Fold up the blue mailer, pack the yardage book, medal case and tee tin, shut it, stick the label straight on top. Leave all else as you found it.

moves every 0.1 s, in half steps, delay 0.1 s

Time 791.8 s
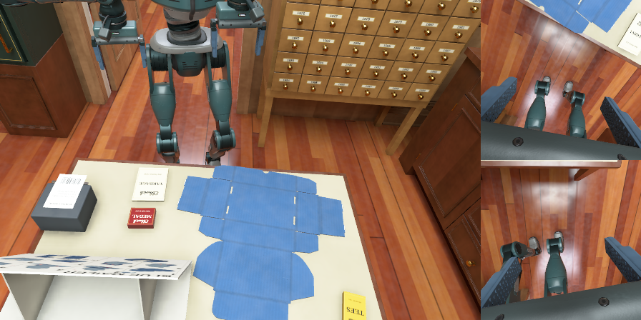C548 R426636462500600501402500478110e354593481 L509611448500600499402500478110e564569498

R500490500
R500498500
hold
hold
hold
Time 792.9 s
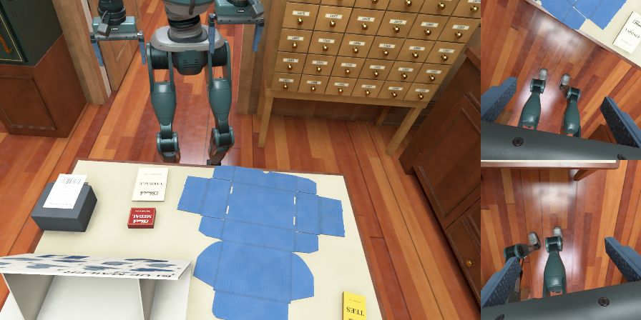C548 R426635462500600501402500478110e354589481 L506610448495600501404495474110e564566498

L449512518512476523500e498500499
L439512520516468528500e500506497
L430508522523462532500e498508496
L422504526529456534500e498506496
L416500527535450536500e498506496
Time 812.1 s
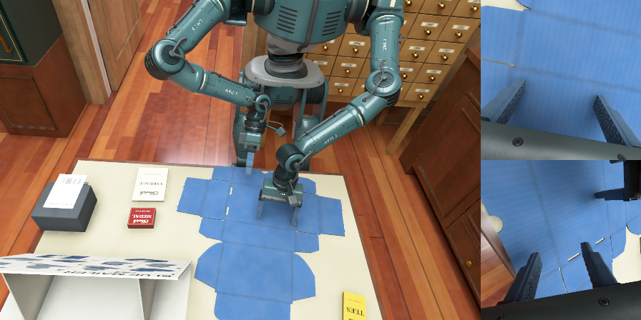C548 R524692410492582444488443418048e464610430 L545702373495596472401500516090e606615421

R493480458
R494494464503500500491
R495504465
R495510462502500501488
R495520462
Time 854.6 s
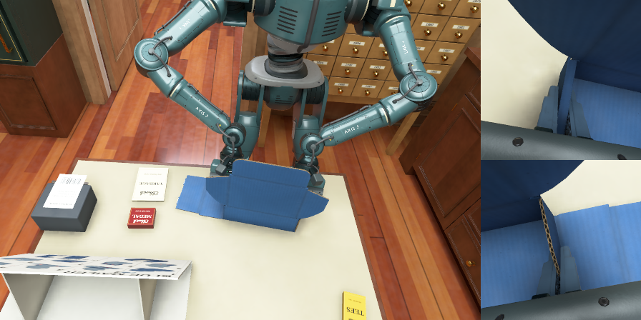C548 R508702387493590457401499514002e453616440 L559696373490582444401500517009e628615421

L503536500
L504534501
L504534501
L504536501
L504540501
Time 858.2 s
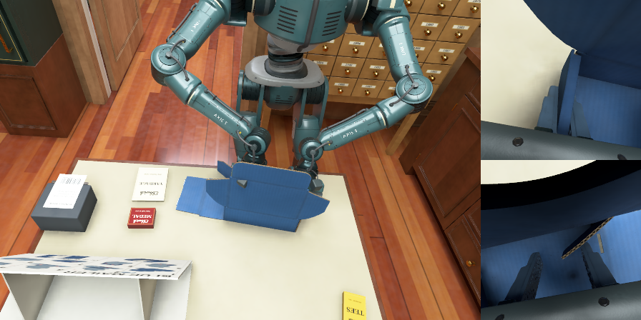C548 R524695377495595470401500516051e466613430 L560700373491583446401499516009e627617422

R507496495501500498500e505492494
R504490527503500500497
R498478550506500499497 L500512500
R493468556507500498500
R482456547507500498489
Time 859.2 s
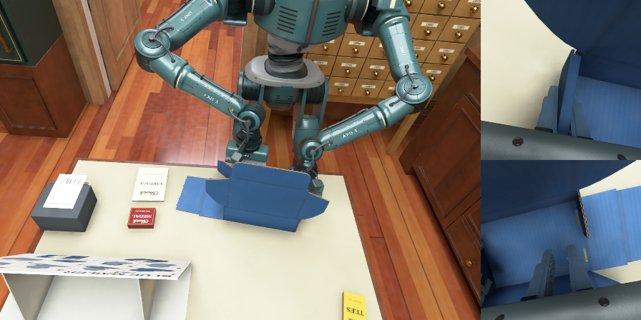C548 R519682391497598478401501516015e457606434 L560700373491583446401500516009e627617422

R470502555518500497500e468492526
R468502567521500497500e463492532
R472504581520500498500
R480504590520500501500
R487506591517500504500
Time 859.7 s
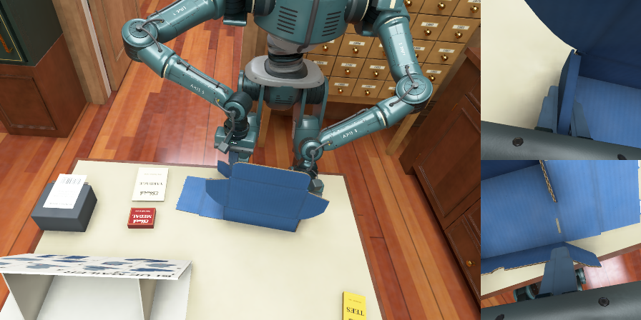C548 R511682408499600494401500517000e448604441 L560700373491583446401500516009e627617422

R492508582515500504500
R493514556512500505500
R491520529510500503500
R491538508510500503500
R491552498507502504500e513516490
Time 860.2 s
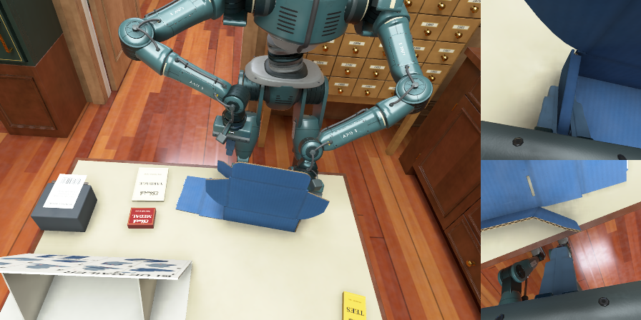C548 R509685424496600505401495516000e445606446 L560700373491583446401500516009e627617422

R495540496e510510490
hold
hold
hold
hold
hold
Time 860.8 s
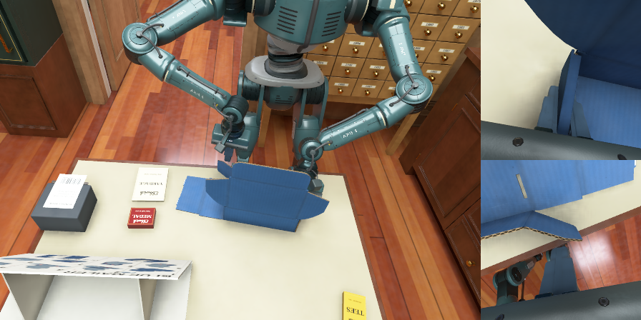C548 R508692423494600507402493517000e447608444 L559700373491583446401500516009e627617422

R500498500
hold
R501498498
hold
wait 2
R489512491
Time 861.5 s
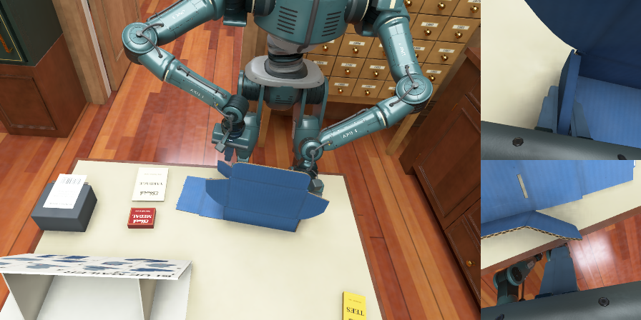C548 R508691423494600507402493517000e447608444 L559700373491583446401500516009e627617422

R475524480498498499500
R461522463491498498500
R458510447484498497500
R471504432478500495500
R487502425477500494500
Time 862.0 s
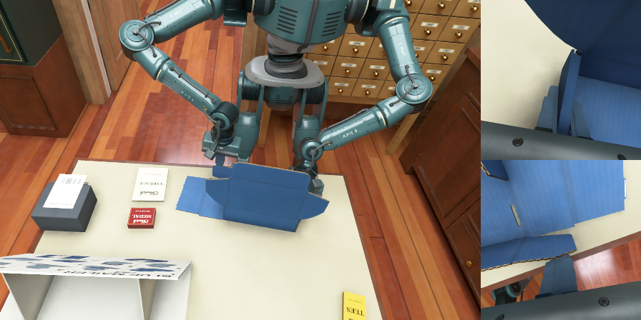C548 R501695415496600500401496516000e444607447 L560700373491583446401500516009e627617422

R509502427483500496500
R527500432e533506463
R549500447e544506453
R562500463e549510453
R571502483e549516460
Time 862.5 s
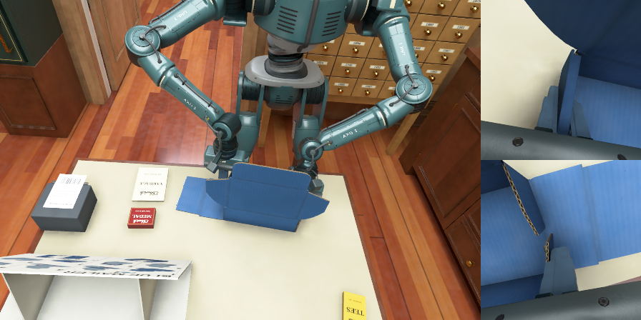C548 R506695398498599490401500516000e449608442 L560700373491583446401500516009e627617422

R571500499e542514467
R560502516e532510477
R547502525
R536502529
R525500526
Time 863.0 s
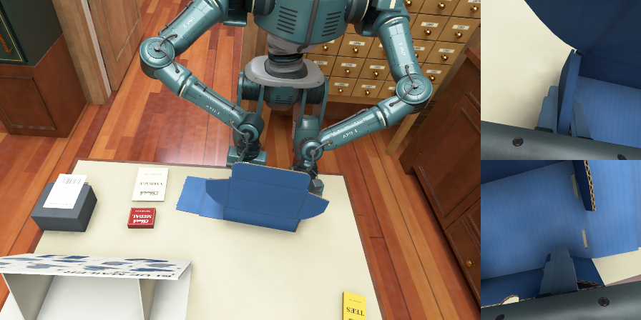C548 R522695400498599490401500516000e459611434 L560700373491583446401500516009e627617422

R503498503
R488496477
R473488454
R465478448
R463458454
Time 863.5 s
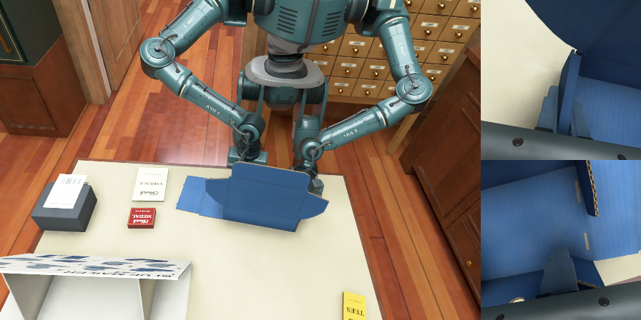C548 R520693397498599490401500516000e459611434 L559700373490583446401499516009e627617422

R465444466
R468448479
R465464489500500500511
R457480501e469478521
R449488505500500500521
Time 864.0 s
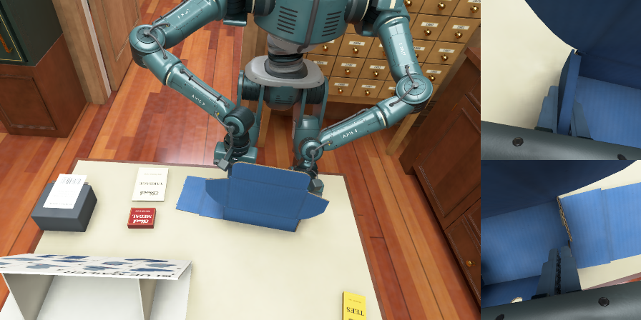C548 R511682391499599490401500516007e453605436 L559700373491583446401500516009e627617422

R447494508
R448496509500500500518
R452498507
R454500506500500500517
R455504504
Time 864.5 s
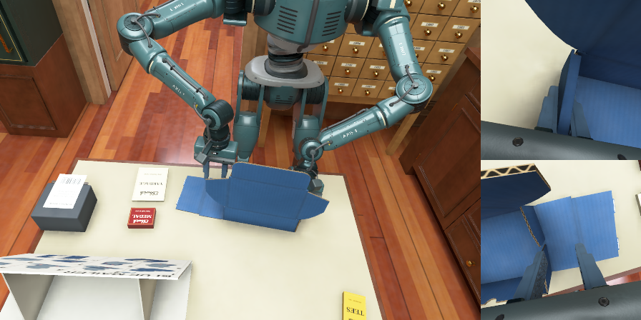C548 R498680393499599490401501516042e445602444 L559700373491583446401499516009e627617422

R455512504498500499516
R456526503497500497500
R456540500495500496516
R460552498491500495500
R464558496489500494509e492510516
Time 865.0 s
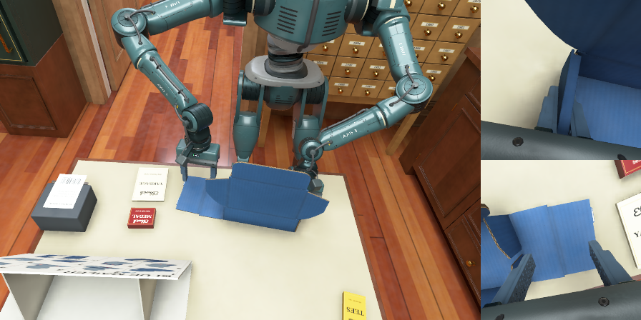C548 R486686394501599487401503516074e440602451 L559700373491583446401500516009e627617422

R473552496492500494500e495512512
R481536495e498508506
R491520498497500497500 Le494504501
hold
hold
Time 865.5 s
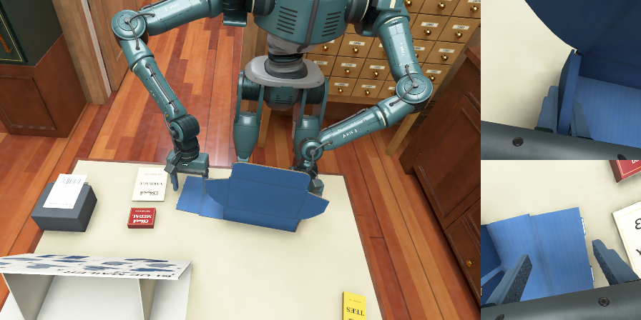C548 R481696393505598481402508516080e438605454 L559700373491583446401500516009e627617421

R500500500
R500502500
R502514501 L498512499
R502526501 L496512499
R502530501
R502528501
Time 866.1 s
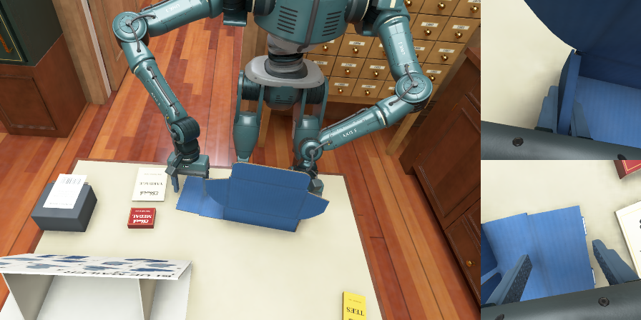C548 R481699393505598481402508516080e439606454 L559700373491583446401500516009e627616421

R503522500
R504518498
R511510496
R522506495
R522496495501500498500
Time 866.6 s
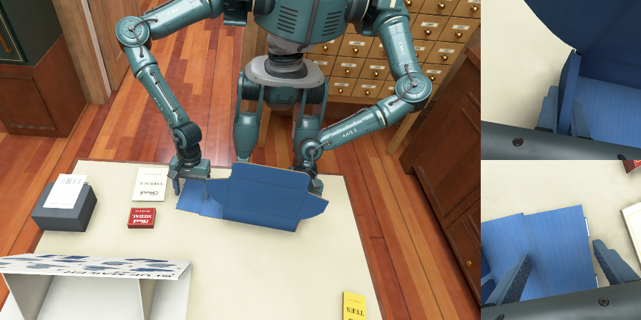C548 R482703393503598482402506516081e440608452 L559700373491583446401500517009e626616421

R517484496
R507484498
R497494500
R490502502
R485506503
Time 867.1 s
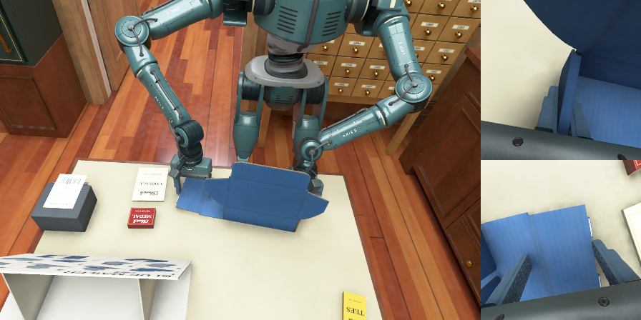C548 R483701393504598482402507516080e440607452 L559700373491583446401500517009e626616421

R489512501
R501518498
R515514497
R522506495500500497500
R524498496498500490500
